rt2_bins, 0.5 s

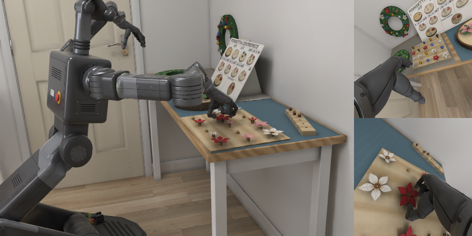R 520 -314 22, 0 0 -100, 85 -52 0, 33, tips 15 14 109, 15 80 110, 6 44 74, -10 40 66, -21 39 59. L 477 394 264, 0 0 -100, -100 0 0, 96, tips 15 12 123, 21 -106 124, 4 -106 125, -13 -107 122, -28 -104 102. Base. Camera -377 -1479 501, 48 82 -30, 85 -52 -5

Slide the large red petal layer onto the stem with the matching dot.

0 128 128 125 128 128 128 180 129 132 127 129 124 126 128 128 128 128 128 128 128 128 128 128 128 128 128 128 128 0 128 128 128 128 128 128 128 128 128 128 128 128 128 128 128 128 128 128
